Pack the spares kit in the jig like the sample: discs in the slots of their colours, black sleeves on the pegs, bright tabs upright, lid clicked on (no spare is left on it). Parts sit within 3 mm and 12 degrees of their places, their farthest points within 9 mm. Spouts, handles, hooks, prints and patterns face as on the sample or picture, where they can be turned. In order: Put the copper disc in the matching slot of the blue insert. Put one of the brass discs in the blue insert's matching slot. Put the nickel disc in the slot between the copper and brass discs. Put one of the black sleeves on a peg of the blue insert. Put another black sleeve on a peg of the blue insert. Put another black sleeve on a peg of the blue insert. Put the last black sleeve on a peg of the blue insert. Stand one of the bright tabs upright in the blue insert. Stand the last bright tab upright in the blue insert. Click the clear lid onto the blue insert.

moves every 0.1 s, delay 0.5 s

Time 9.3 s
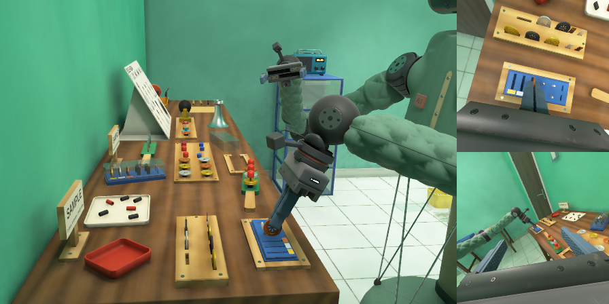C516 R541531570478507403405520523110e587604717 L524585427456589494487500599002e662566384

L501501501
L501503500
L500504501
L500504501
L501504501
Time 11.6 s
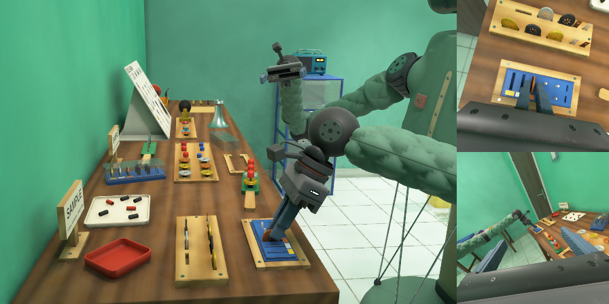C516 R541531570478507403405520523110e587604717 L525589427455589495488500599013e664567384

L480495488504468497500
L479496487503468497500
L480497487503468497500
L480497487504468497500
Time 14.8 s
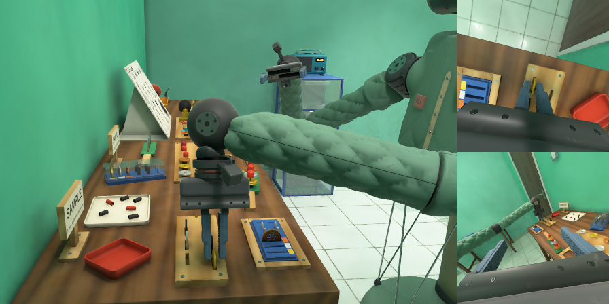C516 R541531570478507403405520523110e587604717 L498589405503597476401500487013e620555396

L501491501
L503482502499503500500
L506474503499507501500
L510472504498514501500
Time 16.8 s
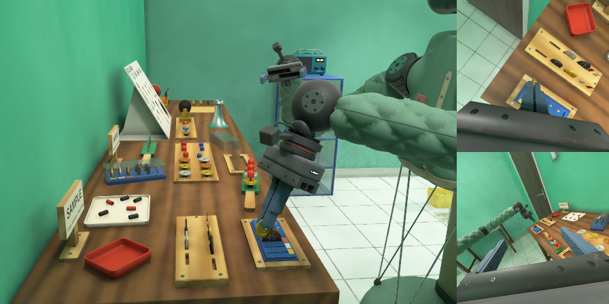C516 R541531570478507403405519523110e587604717 L520578414461591484456497590002e657547381

hold
L501499501
hold
hold
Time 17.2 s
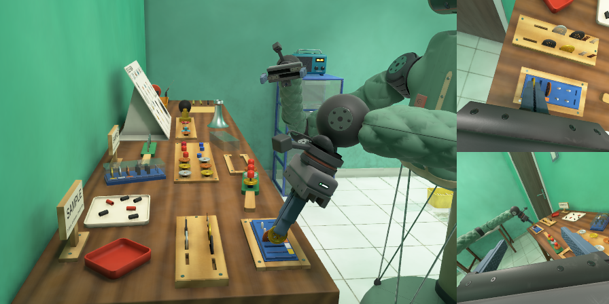C516 R541531570478507403405519523110e587604717 L525583416455589494487500599002e669544379

hold
L500500500
L500501500
L500503501500499500500
L500504501
L500504501
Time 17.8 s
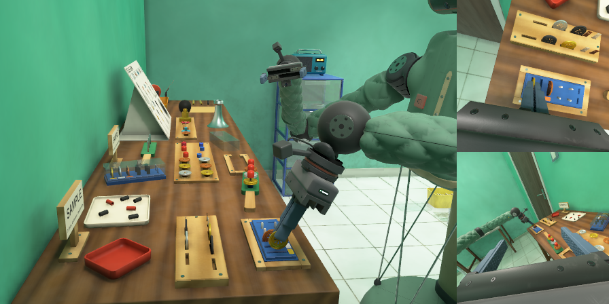C516 R541531570478507403405519523110e587604717 L526585417455589495488500599002e670545379

L501504501
L501504501
L501504501
L501502501
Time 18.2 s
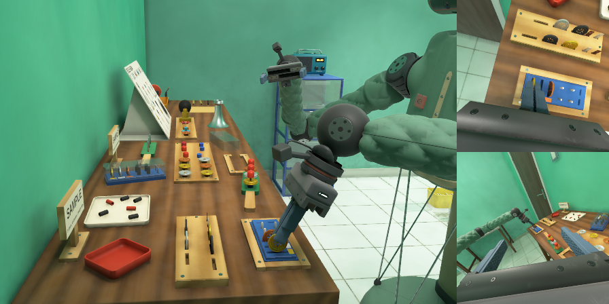C516 R541531570478507403405519523110e587604717 L525587416455589495487500599002e670545379

L501500501
hold
hold
L501500501500500499511
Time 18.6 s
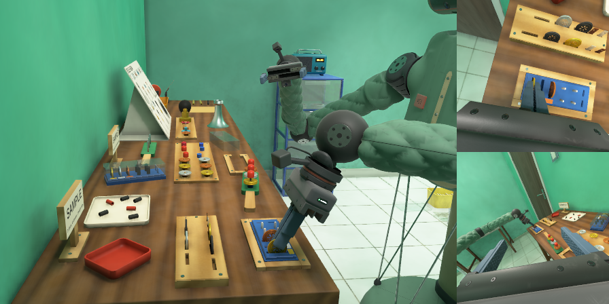C516 R541531570478507403405519523110e587604717 L525589416455589494487500599002e670546379

hold
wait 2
L501496501
L503491502
L504485502500499500500
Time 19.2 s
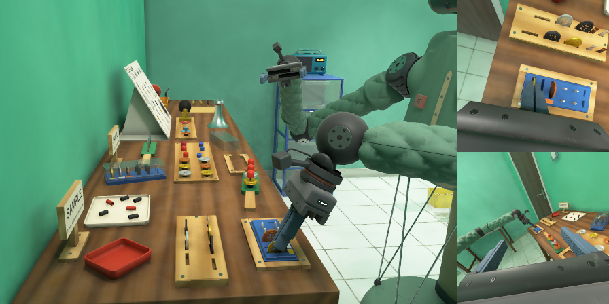C516 R541531570478507403405519523110e587604717 L525590416455589494487500599002e670546379

L502476503500494500500
L497473504501487499500
L485479505503478497500
L475489506504471497500
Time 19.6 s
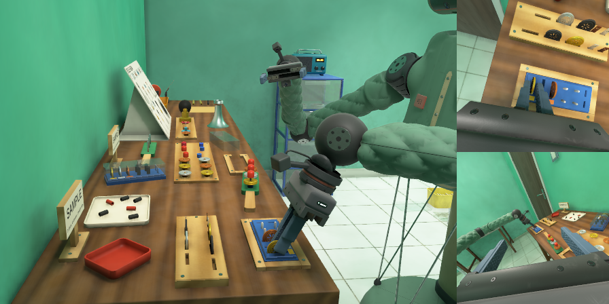C516 R541531570478507403405520523110e587604717 L525590416455589494487500599013e670546379

L469495506504468497500e442511513
L469496506504467497500
L469496506504467497500
L470497506503468497500
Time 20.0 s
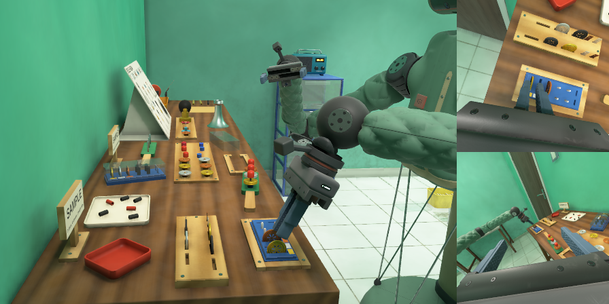C516 R541531570478507403405519523110e587604717 L526582417456590491479499598013e668545379

L470497506503468496500
L469496506504467497500
L468497506504468497500
L469498506504468497500
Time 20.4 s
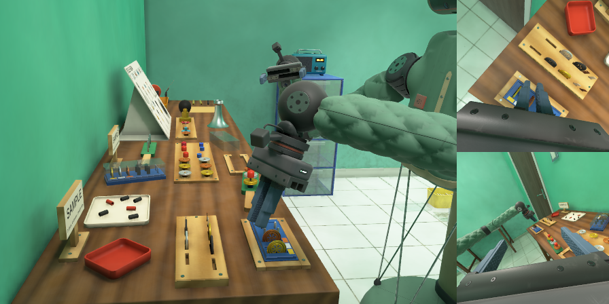C516 R541531570478507403405520523110e587604717 L514580419467592480440495580013e648549384

L469501505503468497500
L472508503503470497500e456494527
L480518499502478498500e470493519
L489522495501486499500e483499512
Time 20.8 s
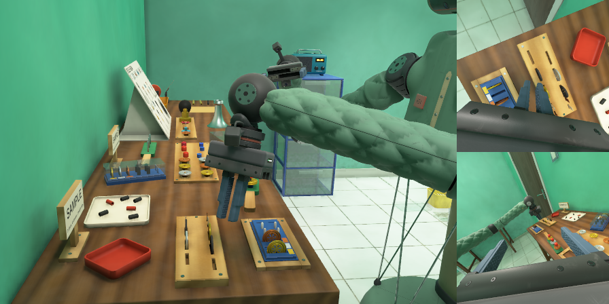C516 R541531570478507403405520523110e587604717 L501579421483595474410496544013e627552392

L497519495501494500500
L500512497
hold
hold
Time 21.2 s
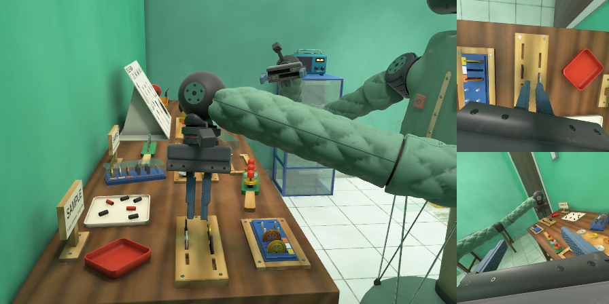C516 R541531570478507403405520523110e587604717 L488581423499597475400500501013e608552403

hold
hold
L501499501500500500487
hold
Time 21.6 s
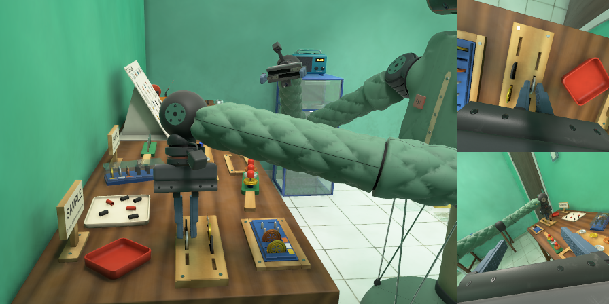C516 R541531570478507403405520523110e587604717 L485589422504597477401501488013e606552405

hold
hold
L501497500
L501493500
L502485501500501500500
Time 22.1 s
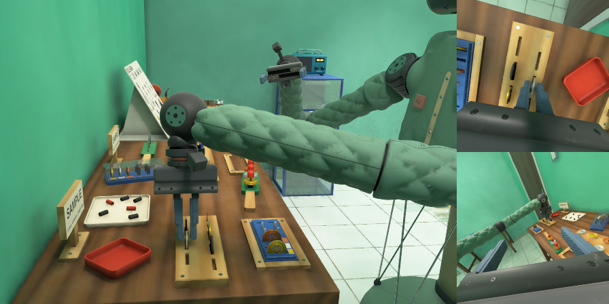C516 R541531570478507403405520523110e587604717 L485589422503597477401501488004e606553405

L505475501499505501500
L511470501498511501500
L519477501497520502500
L526488501497527503500
L528496500497530503500
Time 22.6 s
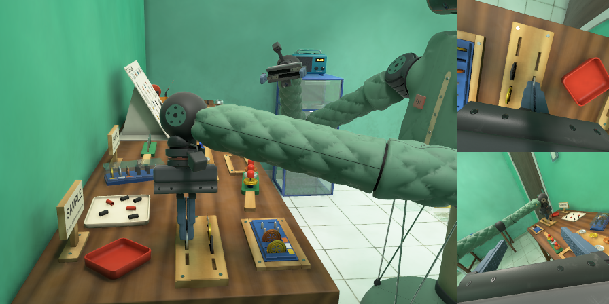C516 R541531570478507403405520523110e587604717 L485589421503597477401501488002e606552405

L529497500496532503500
L528498501496531503500
L528498502496531503500
L528498502497531503500
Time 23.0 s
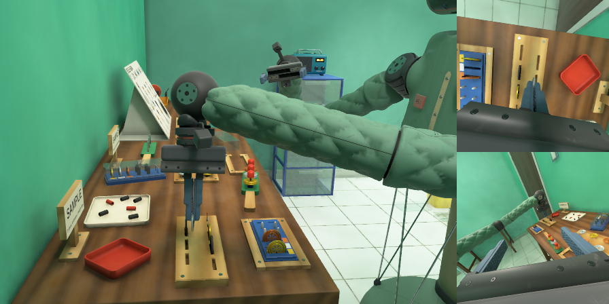C516 R541531570478507403405519523110e587604717 L489579422498597474400499504002e610549401

L528498501497531503500
L528497501496531503500
L528498502496531503500
L528499502496530503500
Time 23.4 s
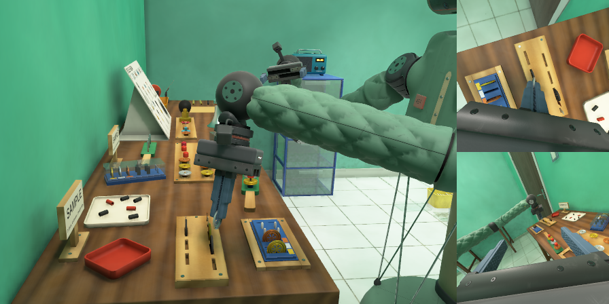C516 R541531570478507403405519523110e587604717 L500579422482595473411496546002e627548392

L527501501497529503500e539493491
L524509501497526503500e535494493
L519515501498521502500e528497495
L510515502499511501500
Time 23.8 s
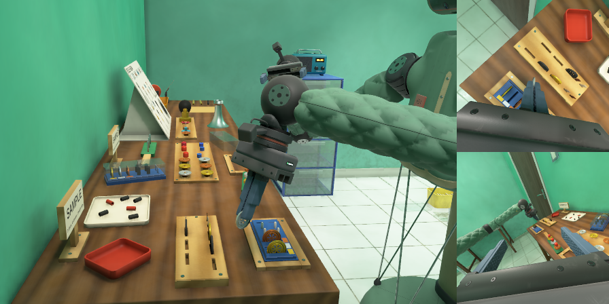C516 R541531570478507403405519523110e587604717 L512578422467592480440496580002e645546384

L503510501
hold
hold
hold
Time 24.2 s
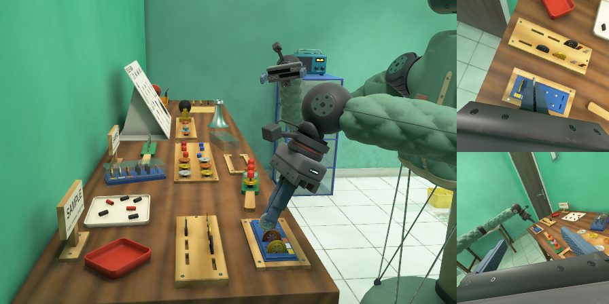C516 R541531570478507403405519523110e587604717 L523580422456590491478499598002e663543380

hold
L501498501
L501500501
L501501501
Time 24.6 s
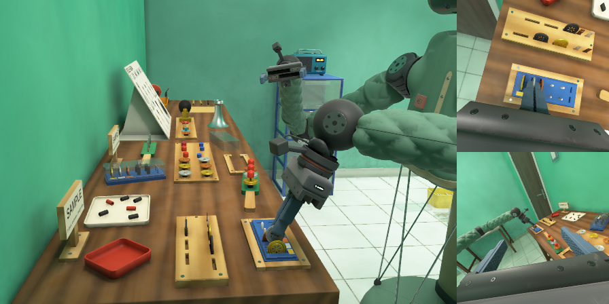C516 R541531570478507403405520523110e587604717 L525585422455589495488500599002e667543379

L501503501
L501504501
L501504501
L501504501
L500504501
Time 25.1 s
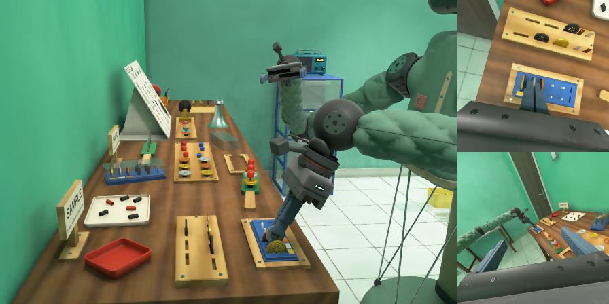C516 R541531570478507403405519523110e587604717 L525585422455589495487500599002e667543379

L500503501
L501502501
hold
L501499501
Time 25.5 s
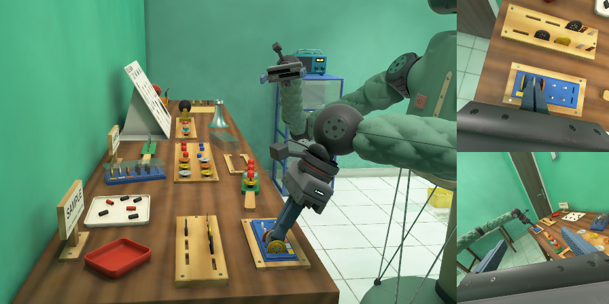C516 R541531570478507403405520523110e587604717 L525588422455589495487500599002e668544379

hold
hold
L501498501499501500511
hold
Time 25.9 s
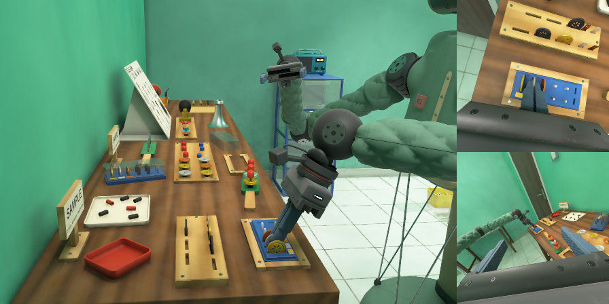C516 R541531570478507403405520523110e587604717 L525590422455589495487500599002e667544379

L501498501500500500500
hold
hold
L502495501
L504490501
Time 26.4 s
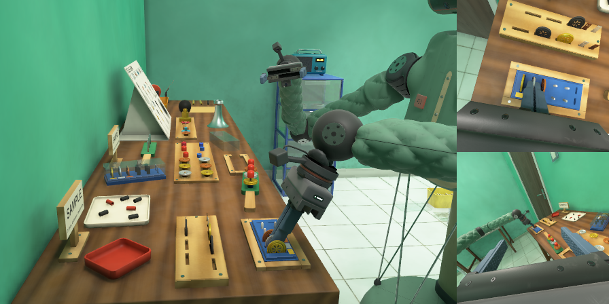C516 R541531570478507403405520523110e587604717 L525590422455589494488500599008e668544379

L503480504499499501500
L501472507499498502500
L484475515498496505500
L465486522497493508500
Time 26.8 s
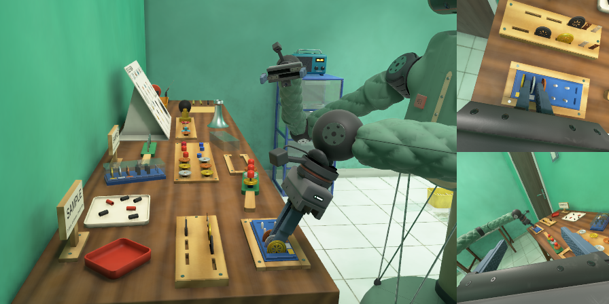C516 R541531570478507403405520523110e587604717 L525590422455589495488500599013e668544379

L452496528496491509500
L450498528496490510500e443515515
L450498528496490510500e444515517
L450497529496490511500e441514521
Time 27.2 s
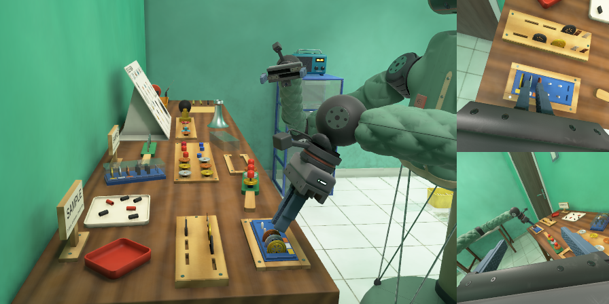C516 R541531570478507403405519523110e587604717 L525582423453588493486501599013e668543379

L451497528495490511500
L451497527495490511500
L450498528496490510500
L451498527496491510500
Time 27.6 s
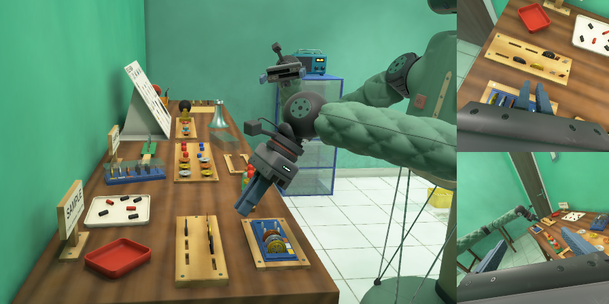C516 R541531570478507403405520523110e587604717 L506581434444581482473503596013e650548383

L451499527496491510500
L452500526495491510500
L460508519496492508500e458512533
L471516509498495506500
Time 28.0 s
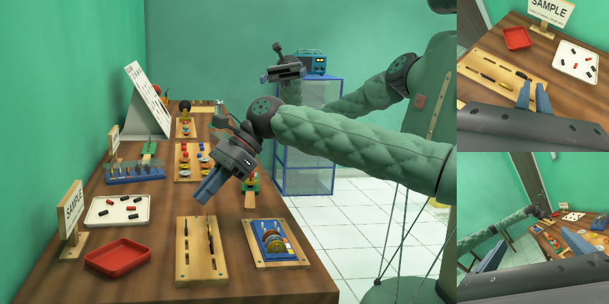C516 R541531570478507403405520523110e587604717 L485580446437571469459503591013e628554392

L483517501499498503500
L493513498
L498505498
hold
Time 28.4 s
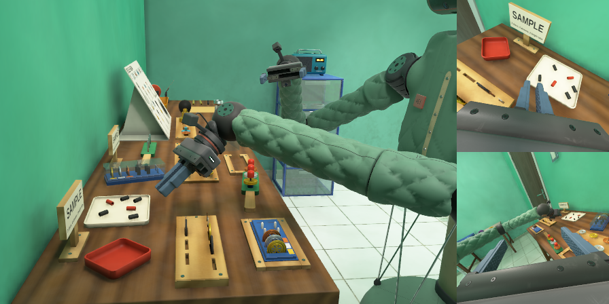C516 R541531571478507403405520523110e587604717 L465581457433560458448502585013e607560406

L501499500
hold
hold
hold
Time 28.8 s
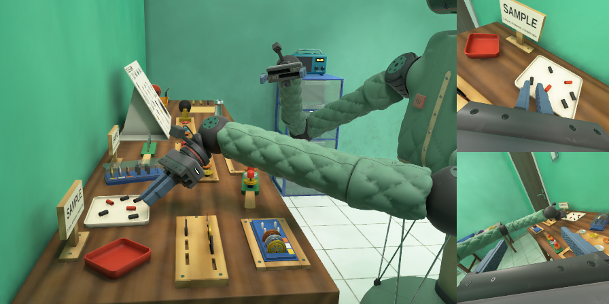C516 R541531571478507403405520523110e587604717 L459587458432557455445501584013e601563412

hold
L501498499
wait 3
L499500499500499500505
L496503497
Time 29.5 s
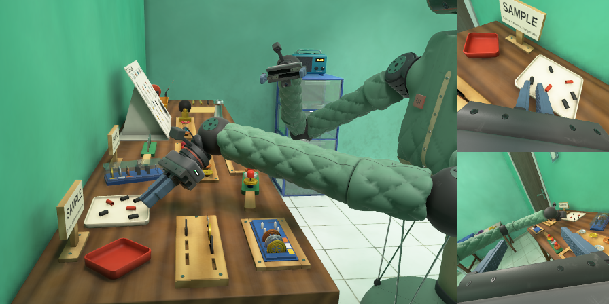C516 R541531571478507403405520523110e587604717 L458588458432557455445501584013e601563412

L493506494
L491508492501499501500
L491507492
L493506494
L496504496
